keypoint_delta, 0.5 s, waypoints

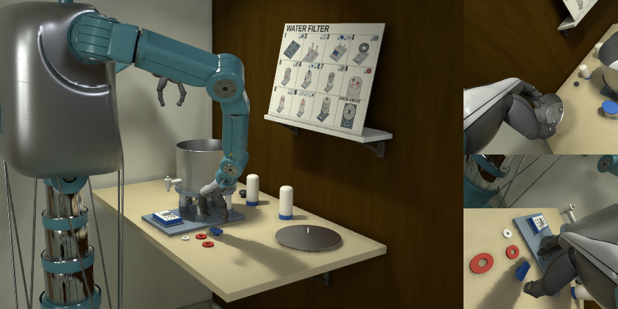R -44 558 1554, 17 97 18, -73 0 69, 60, tips 15 9 124, 24 84 125, 6 84 125. L -220 274 1979, 0 100 0, -93 0 -38, 46, tips 15 -16 124, 24 -77 125, 7 -78 126. Base. Camera 618, 0 23 97, 100 -1 0

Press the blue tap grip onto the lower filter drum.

R501527500492499504511499493t500506500i500495500m500495500 L500500500495501498504501501t500500500i500500500
